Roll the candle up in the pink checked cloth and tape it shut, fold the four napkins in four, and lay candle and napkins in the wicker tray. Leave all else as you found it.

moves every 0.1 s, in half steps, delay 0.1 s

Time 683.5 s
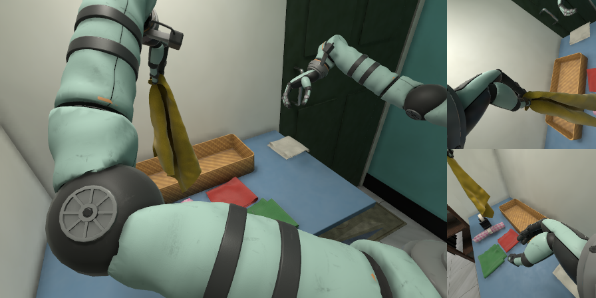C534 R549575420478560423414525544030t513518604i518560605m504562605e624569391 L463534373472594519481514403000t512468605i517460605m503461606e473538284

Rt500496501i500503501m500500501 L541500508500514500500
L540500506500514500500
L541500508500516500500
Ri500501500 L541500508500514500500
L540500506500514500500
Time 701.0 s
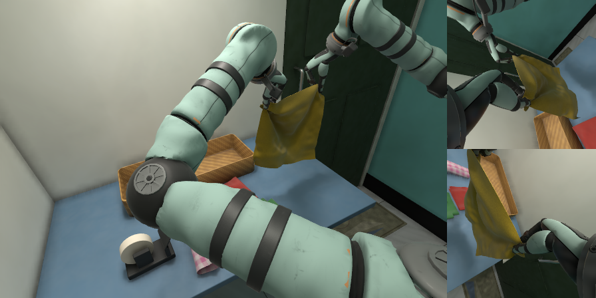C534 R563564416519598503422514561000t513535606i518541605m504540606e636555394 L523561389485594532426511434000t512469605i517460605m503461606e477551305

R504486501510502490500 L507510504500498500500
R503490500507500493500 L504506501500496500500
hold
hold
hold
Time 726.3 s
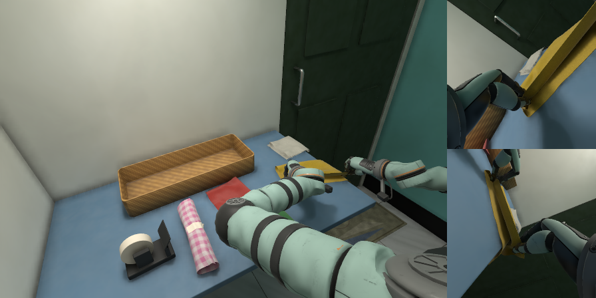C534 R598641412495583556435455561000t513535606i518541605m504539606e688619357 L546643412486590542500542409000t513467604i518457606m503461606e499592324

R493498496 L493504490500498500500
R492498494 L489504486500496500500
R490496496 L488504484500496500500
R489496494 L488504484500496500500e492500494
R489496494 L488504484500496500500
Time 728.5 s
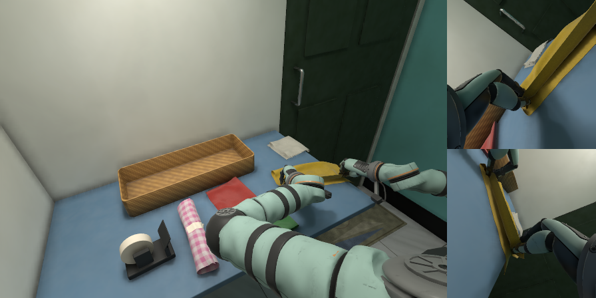C534 R593641410495583556435455561000t513535606i518541605m504539606e683622357 L541643405484590541506542410000t514467604i518457606m503461606e495594319

L499500496t499506500i500491500m500486500
L499498496t499511500i499487499m501483500
L500494494t499514501i499487499m501484500
L502492493t499513501i499491500m501492500
L502492493t499511500i500497500
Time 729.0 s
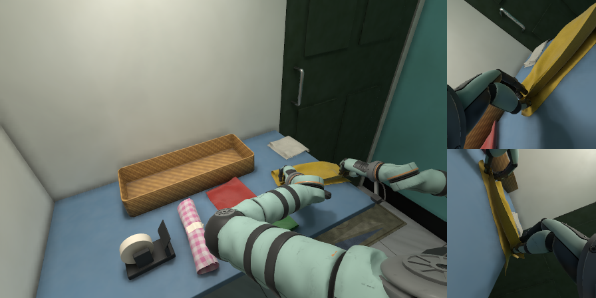C534 R593641410495583556435455561000t513535606i518541605m504539606e683622357 L541643405484590541506542409014t513472604i518446605m503446605e494594319

L500494494t499509500
L500494497i500501500
L500494497t500504501i500501500
L501494496t500502501
L501494496t500500501
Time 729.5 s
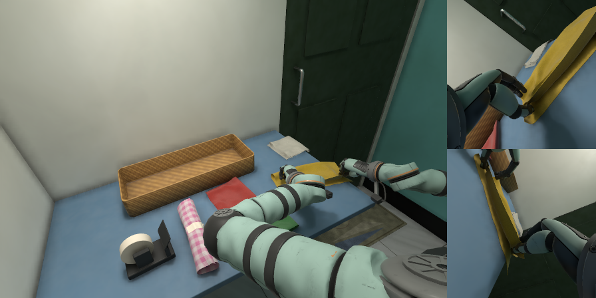C534 R593641410495583556435455561000t513535606i518541605m504539606e683622357 L541641404484590541506542409027t512483604i518443605m504443605e494594318

Lt500498500
Lt500495500
hold
hold
Lt500498500
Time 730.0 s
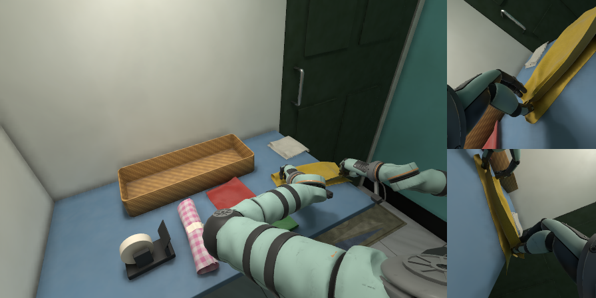C534 R593641410495583556435455561000t513535606i518541605m504539606e683622357 L541641404484590541506542409024t512480605i518443605m504443605e493594318

hold
hold
L500496492
L500494486
L502492479
L502490473e493498493
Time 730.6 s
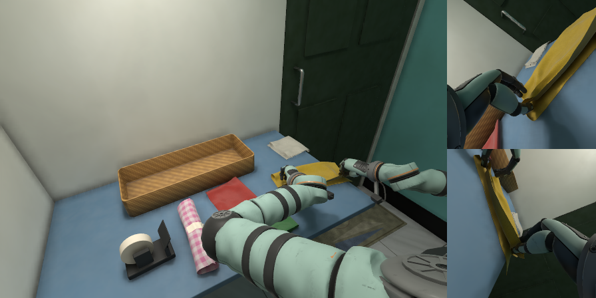C534 R593641410495583556435455561000t513535606i518541605m504539606e683622357 L542641402484590541506542409023t512478605i518443605m504443605e493594318

L502490473e492496491
L502488473e492498491
L500488475
L499488476
L498486477
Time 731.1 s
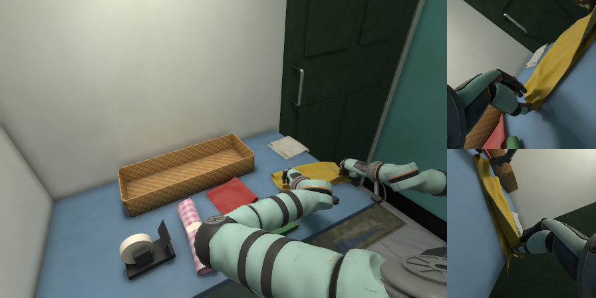C534 R593641410495583556435455561000t513535606i518541605m504539606e683622357 L542638395484590541506542409023t512478605i518443605m504443605e490594314

L495484477
L495484477499500501500
L496484479497502500500
L495482480497502500500
L492480480497502500500
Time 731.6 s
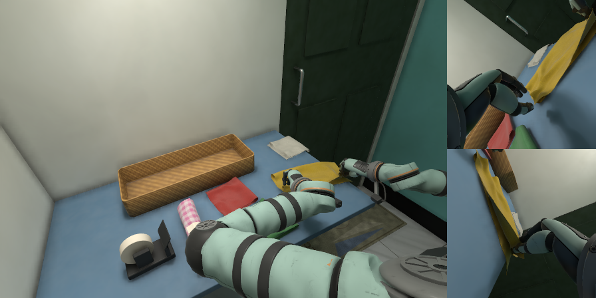C534 R593641410495583556435455561000t513535606i518541605m504539606e683622357 L541634389484590540505541409023t512478605i518443605m504443605e487592311

L492478480497502500500
L493478482494504500500
L490478481494504500500e485470493
L489476483494502500500
L489474483494504500500
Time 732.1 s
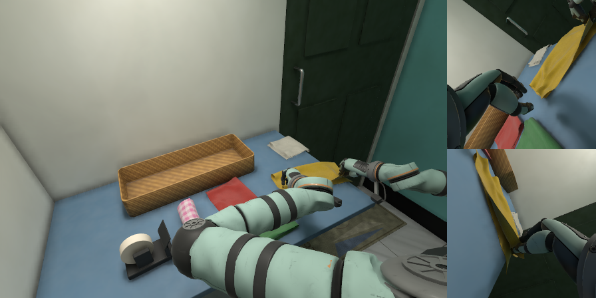C534 R593641410495583556435455561000t513535606i518541605m504539606e683622357 L538629384485592537503537407023t512478605i518443605m504443605e482587308

L489474483494504500500
L488474484494504500500
L487476487494504500500
L490480490494504500500
L493482493
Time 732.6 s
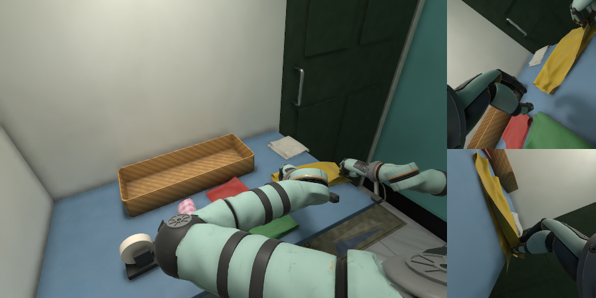C534 R593641410495583556435455561000t513535606i518541605m504539606e683622357 L535623380487594532499532405023t512478605i518443605m504443605e478580304

hold
L499496499
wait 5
L501498499
hold
hold
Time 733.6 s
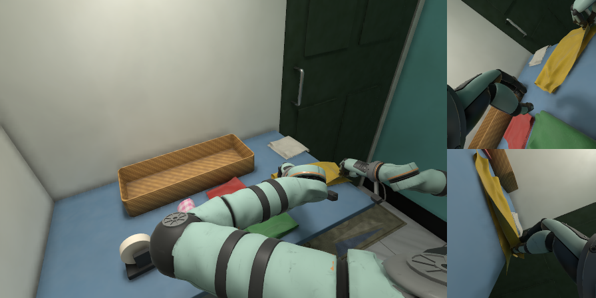C534 R593641410495583556435455561000t513535606i518541605m504539606e683622357 L534622380487594531498531405023t512478605i518443605m504443605e477577303

R503496497
R504496496
R504498493
R506498492
R507498493
R506498494
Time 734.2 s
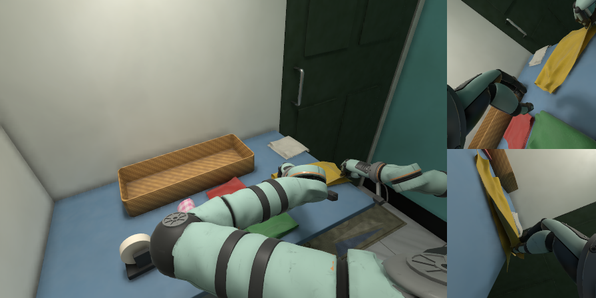C534 R594641409495583556435455561000t513535606i518541605m504539606e684622356 L534622380487594531498531405023t512478605i518443605m504443605e477577303

hold
hold
R500498497
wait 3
R501496499t501517493i498491496m499498497
Rt500502498i499504500m499508499
Rt500491499i500513501m500511499
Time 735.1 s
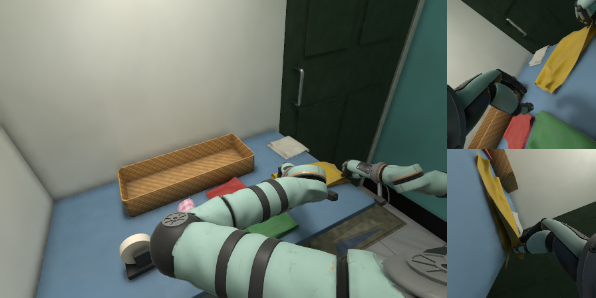C534 R594641409495583556435455561000t513535606i518542605m504540605e685622355 L534622380487594531498531405023t512478605i518443605m504443605e477577303

Rt500488499i500513500m500515501
Rt500487499i500512499m500512501
Rt500494499i500505499m500506500
Rt500498500i500501500
hold
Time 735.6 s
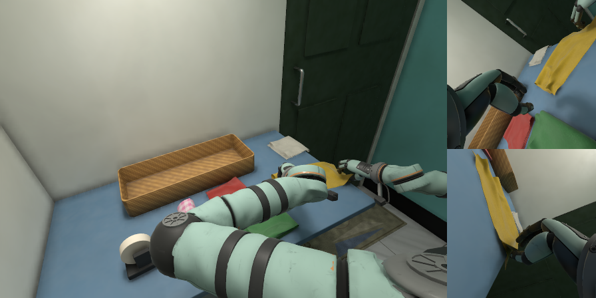C534 R594641409495583556435455561019t513523604i518556605m503555605e685622355 L534622380487594531498531405023t512478605i518443605m504443605e477577303

R501496496
Ri500499500
R503496497
R503496497
R503496497
R503494497
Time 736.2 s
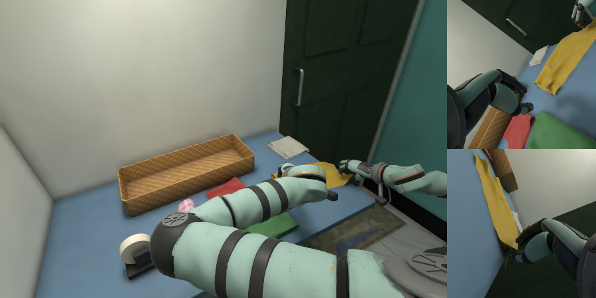C534 R595641408495583556435455561019t513523605i518555605m504555605e685622355 L534622380487594531498531405023t512478605i518443605m504443605e477577303

R501494496
R501496496
hold
hold
R501496499
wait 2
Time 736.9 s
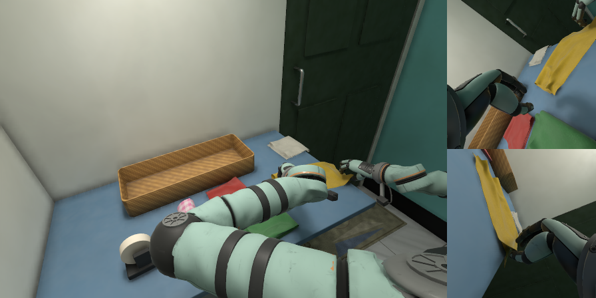C534 R595640408495583556435455561019t513523605i518555605m504555605e686622355 L534622380487594531498531405023t512478605i518443605m504443605e477577303

R504496496
R509494492
R513492487
R516490488e517492500
R519490488
R517492486
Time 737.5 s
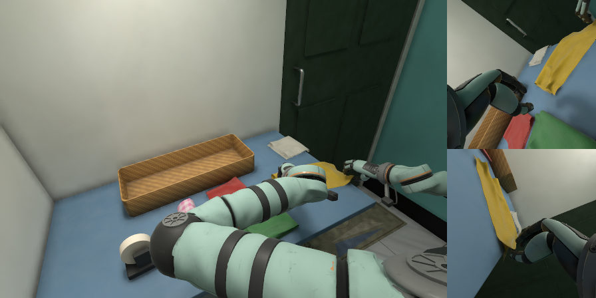C534 R598639406495583556435455561019t513523605i518555605m504555605e689621354 L534622380487594531498531405023t512478605i518443605m504443605e477577304

R514492489
R510494493
R504496496
hold
R500496497
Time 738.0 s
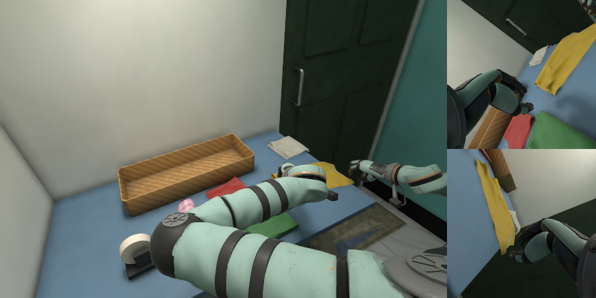C534 R601638404495583556435455561019t513523605i518555605m504555605e692620352 L534622380487594531498531405023t512478605i518443605m504443605e477578304

hold
Rt500497500i500503500m500503500
R504494499500496500500t500492500i500509500m500509500
R511492500500494500500t500487500i500514500m500514500
R518490502499492499500t500487500i500513500m500513500
R521488502496490499500
R523484503496488499500
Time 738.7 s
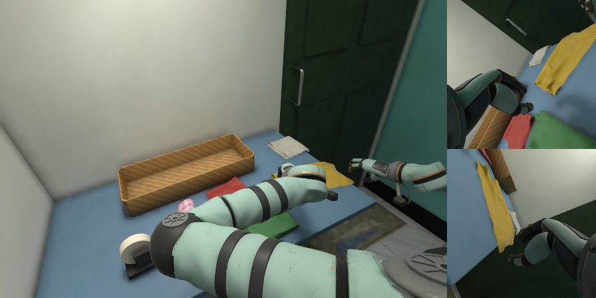C534 R603637404493583555432456559042t513513605i518567605m504567605e696616353 L534622380487594531498531405023t512478605i518443605m504443605e477578304

R523484503496488499500
R523484503496488499500
R524484502496488499500
R524484502496488499500
R521484502496488499500
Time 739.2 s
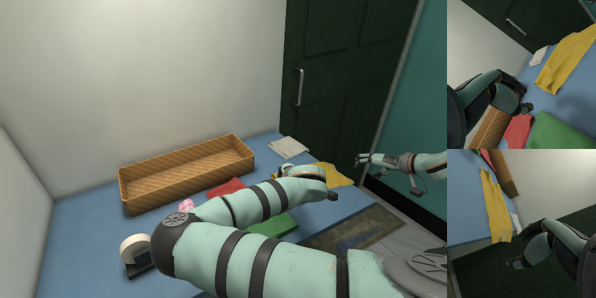C534 R610634405488586550425459552050t513508605i518570605m504571605e705603356 L534622380487594531498531405023t512478605i518443605m504443605e477578304

R516488502497490500500
R511490500497494500500
hold
R501496499
hold
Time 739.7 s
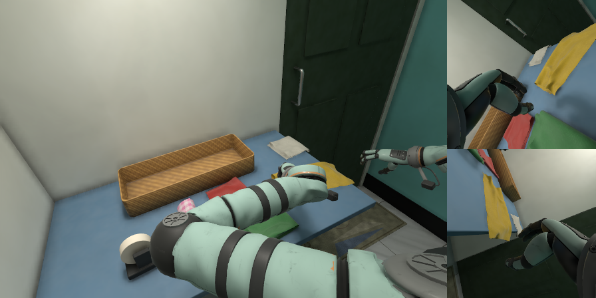C534 R613631405485587547421461548050t513508605i518570605m504571605e710593358 L534622380487594531498531405023t512478605i518443605m504443605e477578304

hold
hold
R503498509501502499500
R509498530503506494500e491508506
R520496558504514487500e484522507
R533496583502520482500e473538507
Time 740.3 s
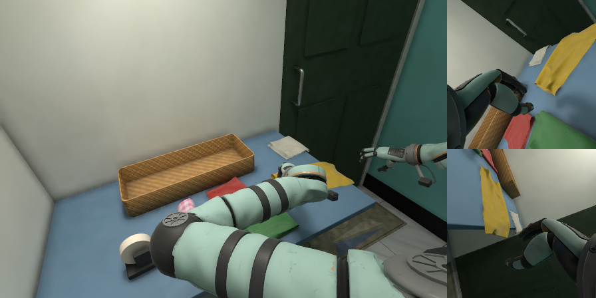C534 R615632411490587548422463550050t513508605i518570605m504571605e709593358 L534622380487594531498531405023t512478605i518443605m504443605e477577304

R547500597496522476500e463550508
R558506600485520473500e453560509
R562516587472512477500e442566509
R558528563459498487500e432568507
R543538536452480499500e422566506
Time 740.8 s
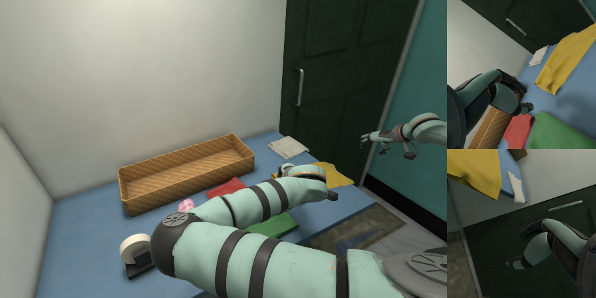C534 R630635436515593534424489565050t513508605i518570605m504571605e699607360 L534622380487594531498531405023t512478605i518443605m504443605e477578304

R518542507453462518500e414562503
R492542483461446540500e411556500
R469536468478436560500e410550499
R453526462497438575500e410542496
R445514461513448582500e414532494
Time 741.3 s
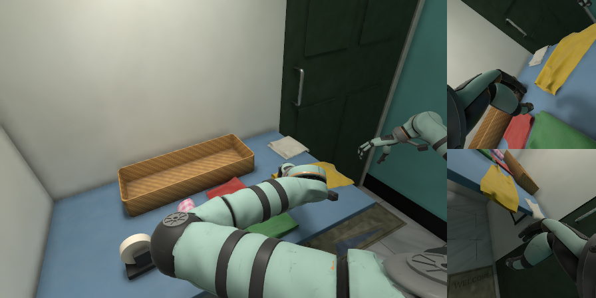C534 R629647433474596500407475527050t513508605i518570605m504571605e677623360 L534622380487594531498531405023t512478605i518443605m504443605e477578304

R445506464524464582500e424524493
R450500468530480577500e434518492
R459496472529492564500e445512492
R472496480522498546500e462506495
R483496488514500529500e477502500
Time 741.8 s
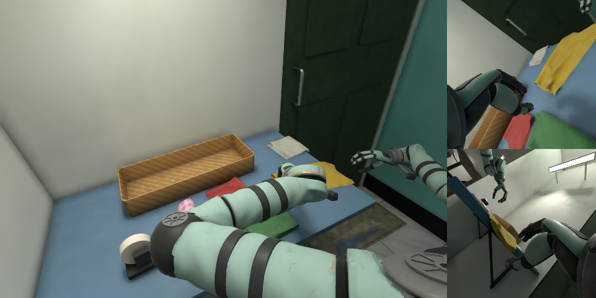C534 R614647425417556506444418492050t513508605i518570605m504571605e657630356 L534622380487594531498531405023t512478605i518443605m504443605e477577304

Re489498503
hold
R501496499500500500500
hold
R500496497
R496498496
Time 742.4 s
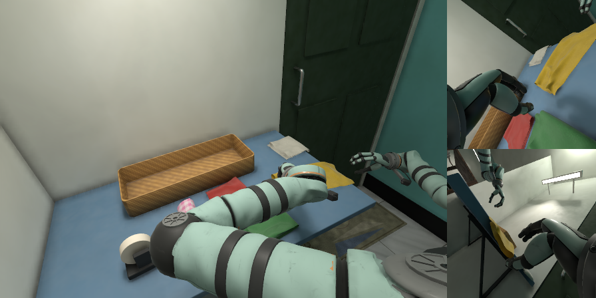C534 R612647424413548508452413489050t513508605i518570605m504571605e654630356 L534622380487594531498531405023t512478605i518443605m504443605e477578304

R493500496
R489502491499502501500
R485504490500502503500
R482504490500502503500
R480502488500500503500
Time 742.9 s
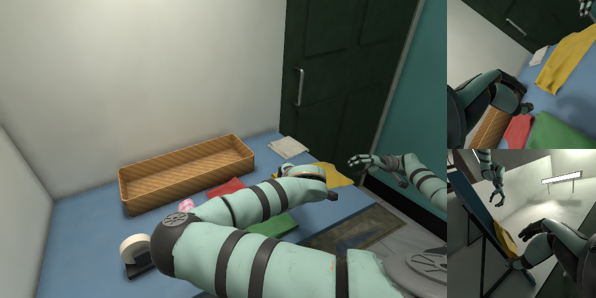C534 R609648423412547509453413489050t513508605i518570605m504571605e652631355 L534622380487594531498531405023t512478605i518443605m504443605e477578304

R480502488500500503500
R480500488
R480500488500502503500
R480500488
R480498488
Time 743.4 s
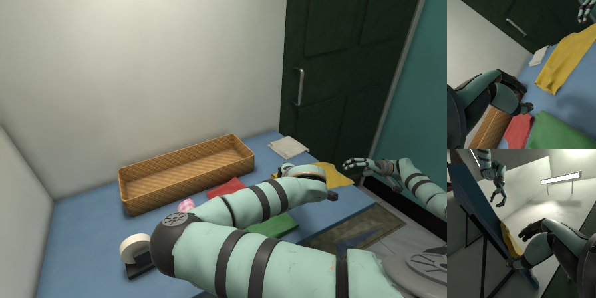C534 R603649420411545509455411490050t513508605i518570605m504571605e648633352 L534622380487594531498531405023t512478605i518443605m504443605e477578304

R480498488499500501500
R480498488
R480496488
R482496490
R480496491
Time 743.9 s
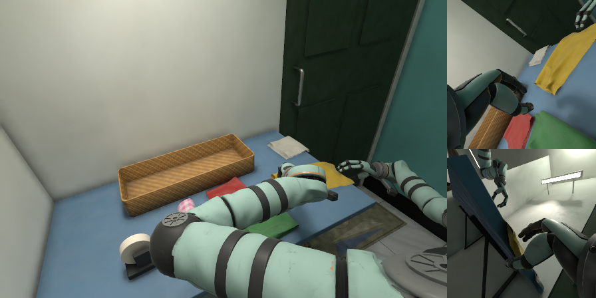C534 R598649417411544509455411491050t513508605i518570605m504571605e645634348 L534622380487594531498531405023t512478605i518443605m504443605e477578304

R480494491
R482492493
R485492496
R489492497
R494494497
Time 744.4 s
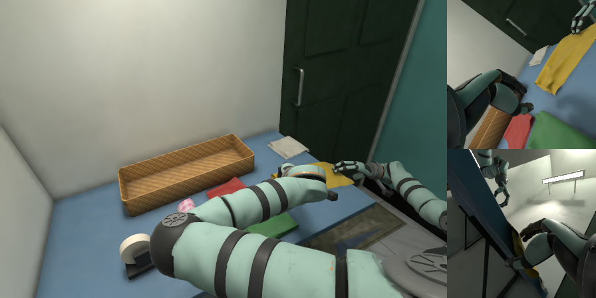C534 R592648416411544509455411491050t513508605i518570605m504571605e642634347 L534622380487594531498531405023t512478605i518443605m504443605e477578304

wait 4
Rt500505500i500496500m500496500
R501496499i500495500m500495500
R503494500t500506500i500495500
R504492499t500505500i500495500m500495500
R504492499t500504500i500495500m500495500
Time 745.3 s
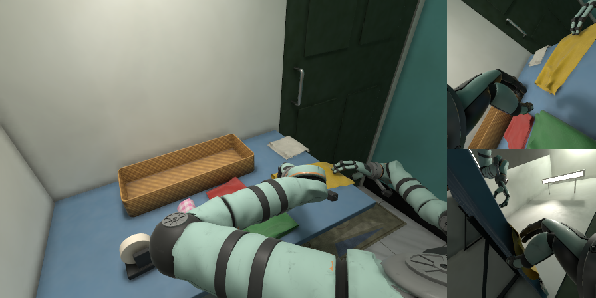C534 R592648416411544509455411491041t513512605i518566605m504567605e641634346 L534622380487594531498531405023t512478605i518443605m504443605e477578304

R504494499t500504500i500495500m500495500
R504494499t500504500i500495500m500495500
R504492499t500504500i500495500m500496500
R504492499t500504500i500495500m500496500
R504494499t500505500i500495500m500496500
